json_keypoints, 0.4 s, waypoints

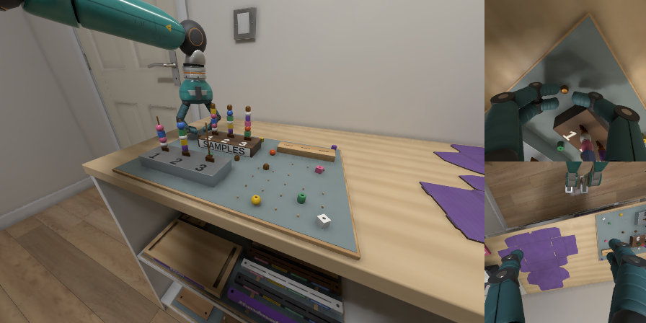R 371 -172 387, 0 0 -100, 0 100 0, 126, tips 0 -75 146, 12 74 147, -12 74 147. L 505 429 28, -4 1 -100, 83 -55 -4, 16, tips 0 17 129, 12 -16 131, -12 -16 131. Base. Head 34 29. Camera 178 51 191, 73 49 -48, 56 -83 0
{"right": {"points": [371.0, -171.7, 507.4, 370.5, -244.7, 387.4, 370.7, -98.6, 387.4], "thumb": [0.0, -74.9, 145.6], "index": [11.5, 73.7, 146.7], "middle": [-11.5, 73.7, 146.7]}, "left": {"points": [509.7, 427.7, 147.7, 520.2, 419.6, 27.1, 490.2, 439.3, 28.5], "thumb": [0.0, 17.4, 129.1], "index": [11.5, -15.5, 131.1], "middle": [-11.5, -15.8, 130.8]}, "base": [0.0, 0.0, 0.000], "head": [0.593, 0.504]}

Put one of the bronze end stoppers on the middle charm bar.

{"right": {"points": [370.8, -171.4, 507.6, 370.7, -244.4, 387.5, 370.8, -98.3, 387.6], "index": [11.5, 73.6, 146.8], "middle": [-11.5, 73.6, 146.8]}, "left": {"points": [509.8, 427.7, 126.2, 520.2, 419.8, 5.6, 490.8, 439.1, 6.9], "thumb": [0.0, 17.3, 129.1], "index": [11.5, -15.7, 131.1], "middle": [-11.5, -15.5, 131.0]}}
